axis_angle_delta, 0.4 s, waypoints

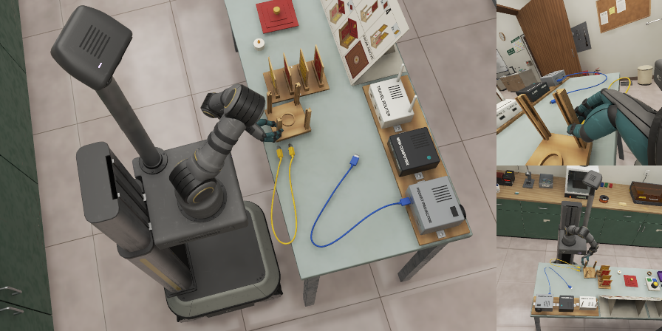R 339 165 80, 87 6 -49, 7 -100 0, 8, tips 12 28 104, 19 48 106, 5 49 106. Base. Camera 193 -569 1705, 1 37 -93, 97 -24 -8

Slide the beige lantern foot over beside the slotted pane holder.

position: -2.8 0.3 -0.6; rotation: 0.92 0.12 0.38 0.2; gripper: 0.0; thumb: 0.4 2.6 -1.2; index: -0.2 -1.5 -0.6; middle: -0.1 -1.3 -0.6
base: 0.0 0.0 0.0
